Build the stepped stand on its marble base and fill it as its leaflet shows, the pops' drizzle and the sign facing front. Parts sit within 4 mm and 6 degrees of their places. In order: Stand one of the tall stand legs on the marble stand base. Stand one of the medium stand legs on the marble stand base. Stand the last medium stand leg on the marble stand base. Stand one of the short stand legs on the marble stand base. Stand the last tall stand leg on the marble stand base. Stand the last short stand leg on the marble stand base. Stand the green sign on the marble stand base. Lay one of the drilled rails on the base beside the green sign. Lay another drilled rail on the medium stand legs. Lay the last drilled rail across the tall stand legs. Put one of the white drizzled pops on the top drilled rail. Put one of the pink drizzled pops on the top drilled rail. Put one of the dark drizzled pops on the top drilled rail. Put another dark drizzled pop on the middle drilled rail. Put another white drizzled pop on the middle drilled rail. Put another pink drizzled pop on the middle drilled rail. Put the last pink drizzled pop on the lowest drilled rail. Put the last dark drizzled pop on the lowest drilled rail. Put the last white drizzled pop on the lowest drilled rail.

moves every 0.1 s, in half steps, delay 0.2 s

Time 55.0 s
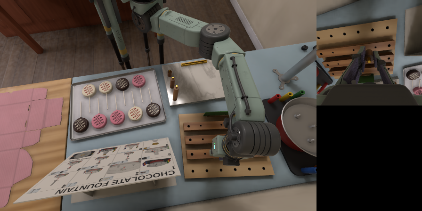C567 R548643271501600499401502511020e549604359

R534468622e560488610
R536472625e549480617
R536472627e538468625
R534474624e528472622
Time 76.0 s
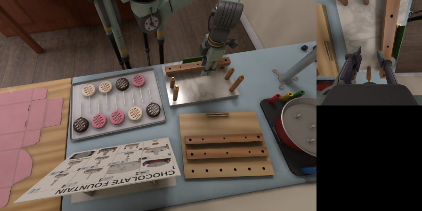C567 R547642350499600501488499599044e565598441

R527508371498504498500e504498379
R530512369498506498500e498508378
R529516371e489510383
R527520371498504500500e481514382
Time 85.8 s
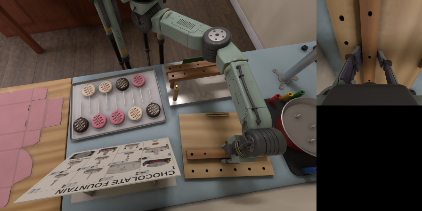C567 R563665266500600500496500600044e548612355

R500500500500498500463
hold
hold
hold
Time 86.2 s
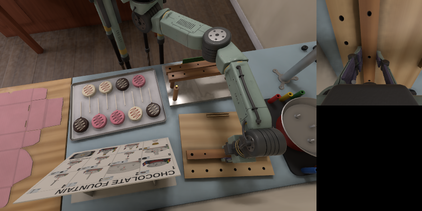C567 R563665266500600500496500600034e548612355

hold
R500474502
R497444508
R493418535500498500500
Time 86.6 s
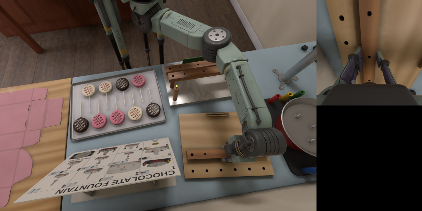C567 R563664267500600500496500600033e548611356

R486406569500494500500e540442569
R483414601500494500500e556442601
R476428620500494502500e558450616
R475446628502494502500e551464623
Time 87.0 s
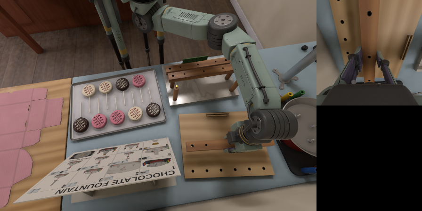C567 R560646279501600499493501600033e556601369

R474452634504494503500e539466621
R472458635504494503500e529472620
R472460633502494502500e519474620
R473466629502494502500e511478617
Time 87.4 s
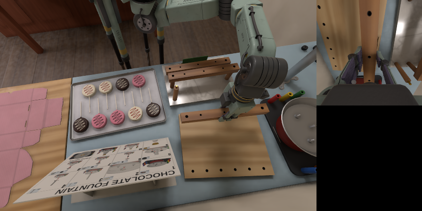C567 R555636307501600499489501599033e565593395

R476470624504494503500e504484610
R480480594e500492583
R486492565e498498554
R493504531
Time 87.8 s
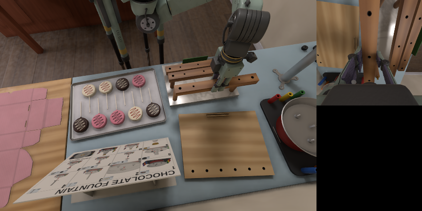C567 R550630331501600499485501599033e566590418

R498510512
hold
R500502500500498500500
hold
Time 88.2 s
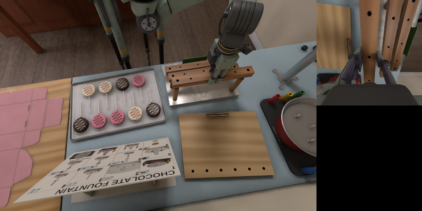C567 R549631335500600500485500599033e566591422

hold
R500504500
R500510500
R500514500
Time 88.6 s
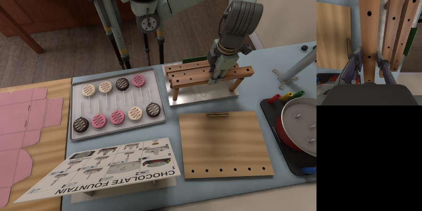C567 R549631335500600500485500599033e566591422

R498516500
R498524500
R498530500e504510503
R498520500
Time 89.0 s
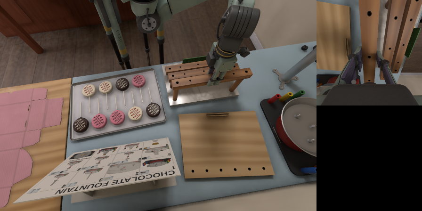C567 R548636335500600500485500599033e567593422

R498506500
hold
hold
R500502500500502500510
hold
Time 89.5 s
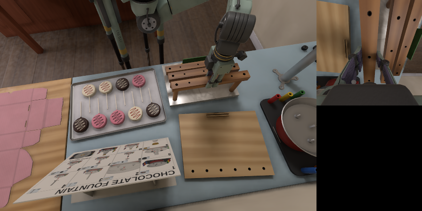C567 R548638335500600500485500599033e567594422

hold
hold
R500500500
hold
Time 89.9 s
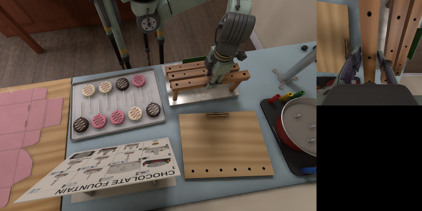C567 R548638335500600500485500599044e567594422

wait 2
R500480500
R500460500500496500500
R501454504500484500500
R507462509500468500535e484468512
R517470523500448500500e481464532
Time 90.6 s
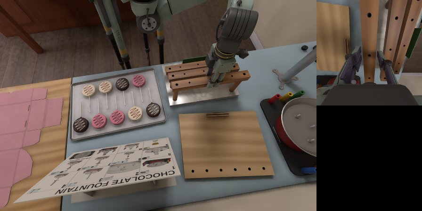C567 R548633335500600500483500599044e566591422

R527476538500434500500e479466549
R538484554500426500500e487492559
R543496563500426500500e495514564
R547504566500428500500e490512567
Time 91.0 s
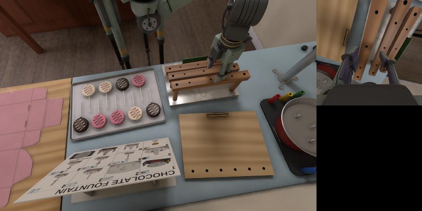C567 R552627341501600500446500584064e562585431

R543506563500434500500e489512561
R535506550502448500500e497524544
R524504532502466500500e500520526
R512502516500482500500e498506514
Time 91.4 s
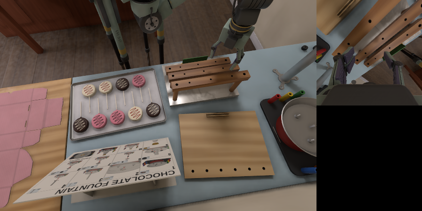C567 R561627354501600499414501551079e561588442

R503500507500494500500
hold
hold
B499499500
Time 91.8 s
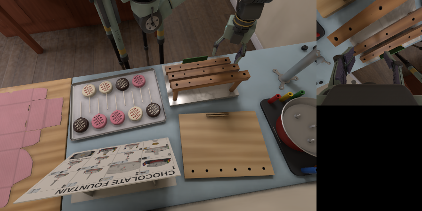C567 R564628358500600499407500536079e561590446

B495498496
B486494489
B475490481
B464487474
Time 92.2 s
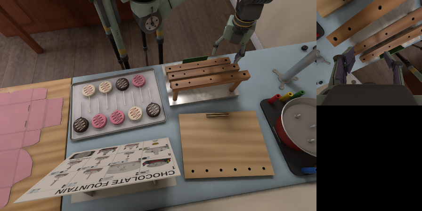C567 R563628358500600500407500537079e560590445

B455484467
B447481461
B442479457
B438478454
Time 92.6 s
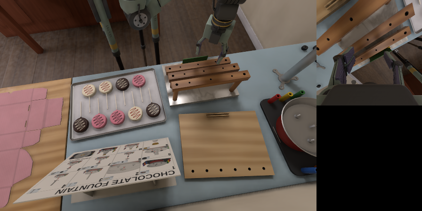C567 R540628360500600500411500545079e541590448

B435478452
B436478453
B437478453
B442480457
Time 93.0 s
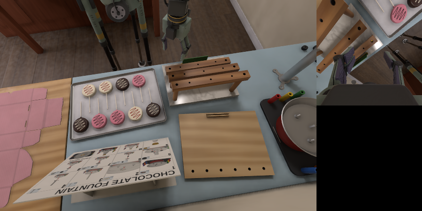C567 R503628367500600500418500557079e516590454

B446481460
B453483465
B463486472
B472490479
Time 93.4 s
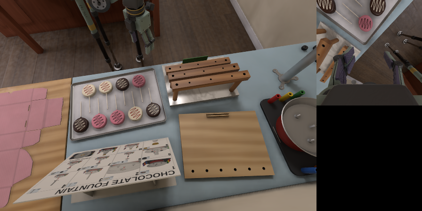C567 R471627379500600500425501566079e496590463

B482493486
hold
hold
hold
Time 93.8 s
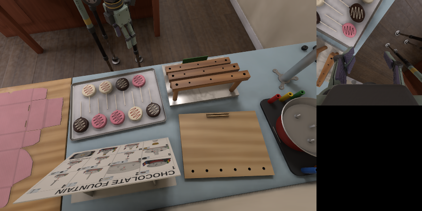C567 R457627385500600500429501571079e489590466

hold
hold
hold
hold
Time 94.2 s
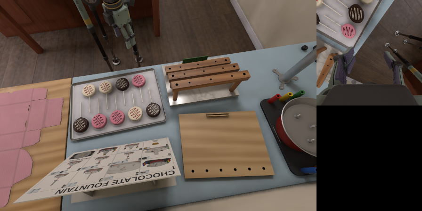C567 R457628385500600500429500570079e489590466

hold
R501502490500486500500
R504504476500470500500
R504512458500454500500
R506520444500442500500
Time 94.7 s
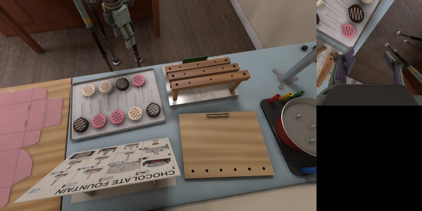C567 R457628384500600500427500568079e489590466

R510526435500432500500e494504447
R508528430500428500500e494510443
R509532428498426500500e488502442
R509532428498428498500e490510442
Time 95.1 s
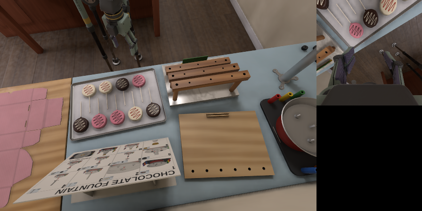C567 R459632372500600501404500527079e487589454

R509534427498426500500e493526436
R509536425498428500500
R511534429498430500500
R509532428498428500500
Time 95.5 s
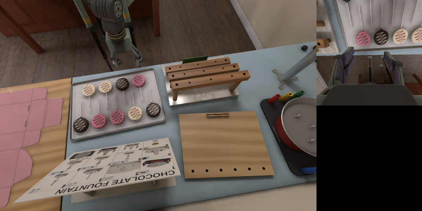C567 R461639356500600501403500474079e484592440

R509534427498426500500e475508440
R509536425500428498500e469506439
R509536427500428498500e467512436
R509536427498428500500e467518438
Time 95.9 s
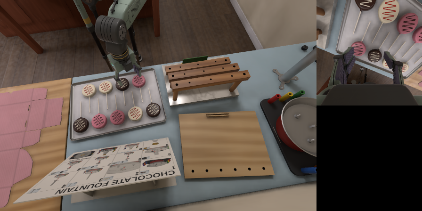C567 R463646341500600501430500429079e479594427

R509536425498426500500e462522440
R509536427498428498500
R509536428498432498500
R507536436498438498500
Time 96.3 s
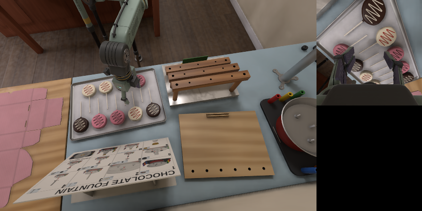C567 R465654325499600501476501403079e470599413

R507530453498452500500
R505524468498468500500
R504512484498484498500
hold
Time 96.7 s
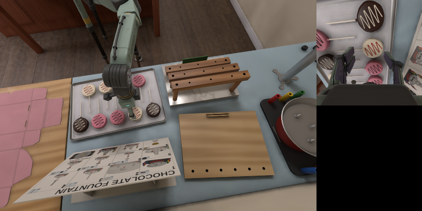C567 R466661314499600501516501401079e462605403

R498500498498500500500
hold
R500504500
R500518500
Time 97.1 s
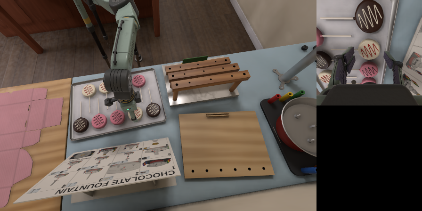C567 R466662312500600500520500402079e462606402

R500534500e505508505
R500542502
R502538502
R502524502
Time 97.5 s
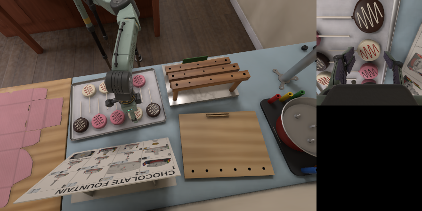C567 R466667312500600500520500402079e463608403

hold
hold
R500498500500500500484
hold
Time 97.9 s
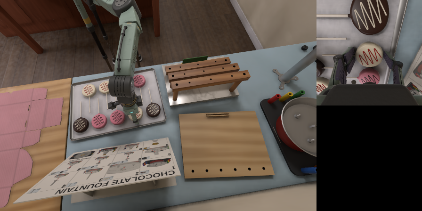C567 R467671313500600500520500402079e464609403

hold
hold
hold
hold
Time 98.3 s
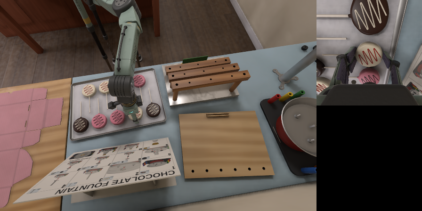C567 R467671313500600500520500402069e464609403

R500500500500500500495
hold
hold
hold
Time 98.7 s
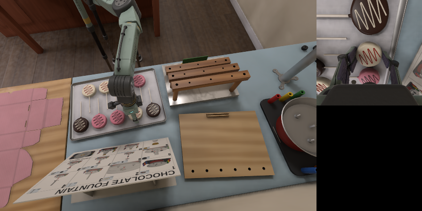C567 R467671313500600500520500402066e464609403

hold
R500476498496500499500
R502448498490500499500
R512412502478500497500e533448551
R525390506466500495500e549434578
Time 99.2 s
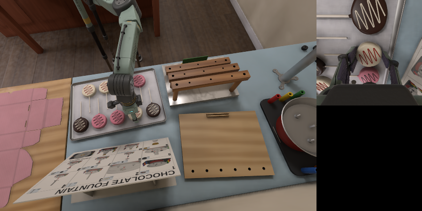C567 R467666312501600497520497402065e465606405

R547380513456500496500e564440602
R566382520450502495500e573466618
R587392527449500492500
R601402531449500492500
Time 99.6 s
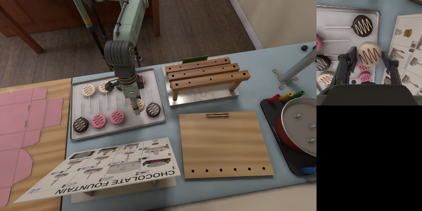C567 R475642315505595468519468407065e477595424

R608418534451500493500
R616430537451502493500e546524614
R620440538453502493500e537534605
R621446540456500496500e531550590
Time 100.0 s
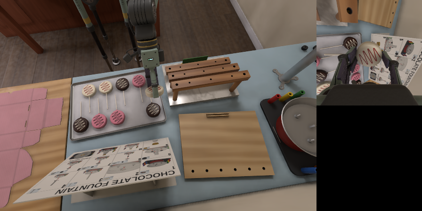C567 R498624322510576436516435425065e489597449

R627452541456500494500e527560577
R629456541456500494500
R627460541458500494500
R629460541456500494500e512582528
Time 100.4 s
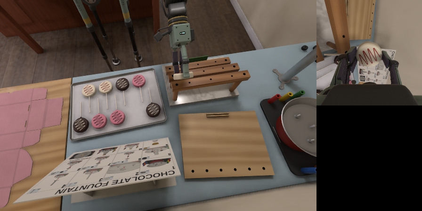C567 R524613330512552416512415449065e495609466

R630462537456498494500
R628462535456498494500
R625470529458498494500
R612480519465498493500e494542443
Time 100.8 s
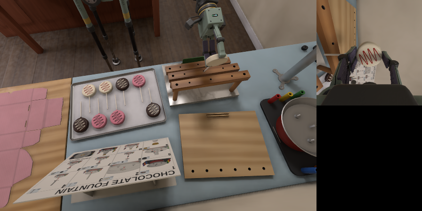C567 R551605339514523404508403477065e496626467

R584494504473498494500
R552504492482498497500
R524512487
R505512491498500500500
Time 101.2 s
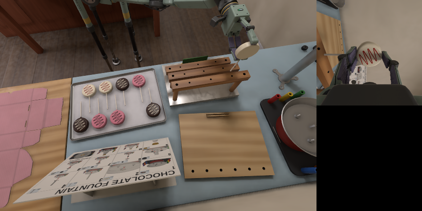C567 R569602342514504401505400497065e495631458

R498506498
hold
hold
hold
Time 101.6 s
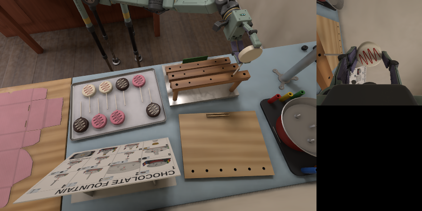C567 R571605340515502401505400499065e495633453

hold
R498504502
R497510504
R499514504
R500514502
R500514500
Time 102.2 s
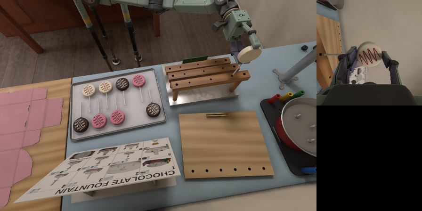C567 R571606340515502401505400498065e495634454

R500512500
hold
R500502500
hold
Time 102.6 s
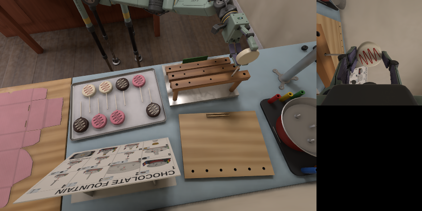C567 R571609341515502401505400499065e494636455

hold
R498506500
R498514500
R500516500
R500512500500500502500
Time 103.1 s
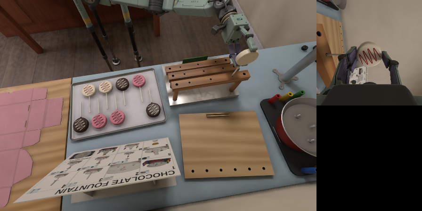C567 R571610341515502401505400498065e494637455

R498506500
hold
R500500500
hold
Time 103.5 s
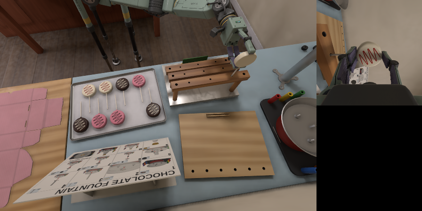C567 R570612341515502401505400499065e494638455

hold
R500500500500500500519
hold
hold
hold
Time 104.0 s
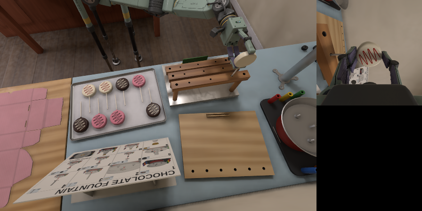C567 R571612341515502401505400499071e494638455

hold
hold
hold
hold
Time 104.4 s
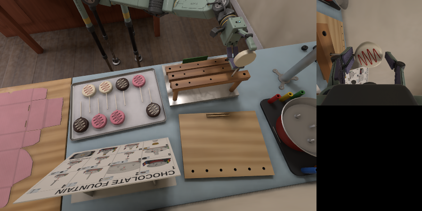C567 R571612341515502401505400499085e494638455

R499500506
R500500514
R498500528
R490500537502500500500e505508547
R470508536514500502500
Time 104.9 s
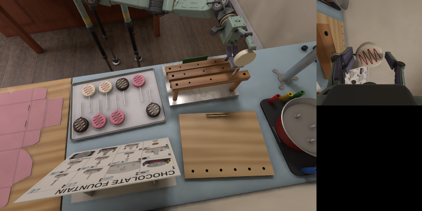C567 R570612343515502401505400499085e494639456

R444514524528502504500
R411524503540502506500
R387534483546502507494e506432553
R375540469547500507500e505418533
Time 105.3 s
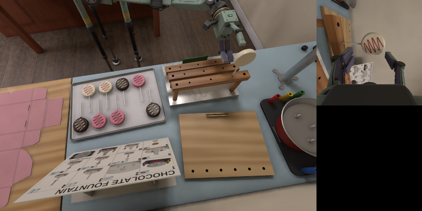C567 R559615349514520403508402481085e496636472

R370542463547500507500e501406506
R371542459547500509500e497410479
R371540457547502509500e495414455
R375538455544502506500e489420438
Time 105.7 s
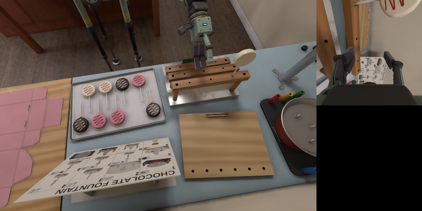C567 R536622342514547413512412454079e496623477

R374538453544502506500e483424421
R372540451544500506500e478436406
R376536451544500506500e471446393
R378538452542500506500e464462386
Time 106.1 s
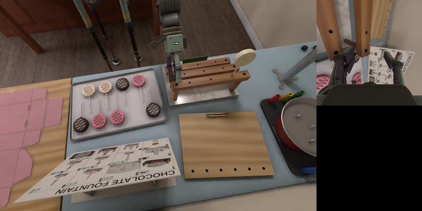C567 R506632331510576435516435426079e493603460

R374540451541500508500e454470376
R376544451542500506500e444480372
R376544451542500506500e433492367
R378550453542500506500e423506367
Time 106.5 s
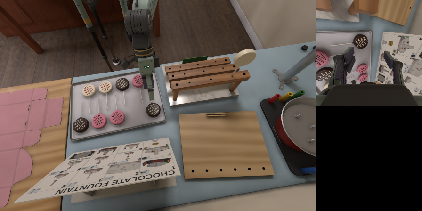C567 R480640321506592461519460410079e484596435

R383554454540500506500e414522372
R391560458536500505500e408530381
R400564463532500505500e407536393
R433560474522500503500
